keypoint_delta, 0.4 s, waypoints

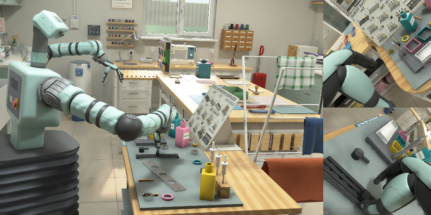R 6 571 1579, 0 100 0, -16 0 99, 22, tips 13 15 104, 13 63 106, 5 37 62. L -253 357 2022, 0 100 0, -98 0 -21, 81, tips 13 10 103, 18 -89 104, 3 -90 105. Base. Camera 631, 1 24 97, 100 -5 0

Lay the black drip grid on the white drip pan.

R502513499499500507501500494t500505500i500494500m500500500 L500500500
